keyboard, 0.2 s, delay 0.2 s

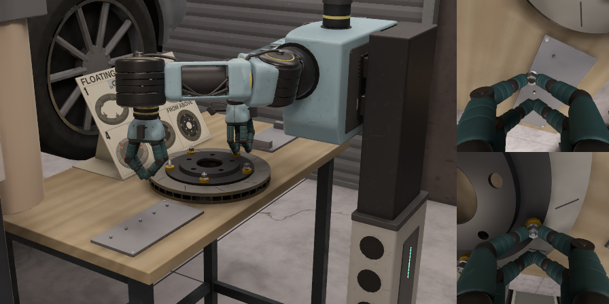R 39 634 1753, 10 99 -3, 30 0 96, 6, tips 18 -11 130, 19 12 131, -19 5 128, -19 -5 128. L -194 594 1471, -2 99 -11, 98 0 -19, 6, tips 19 10 130, 19 -13 131, -19 -4 128, -19 6 128. Base. Camera 1546, 0 35 94, 100 0 0

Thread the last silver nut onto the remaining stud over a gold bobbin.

R> a7 s3 e25 x6 L> d18 r1 w56 q22 x6
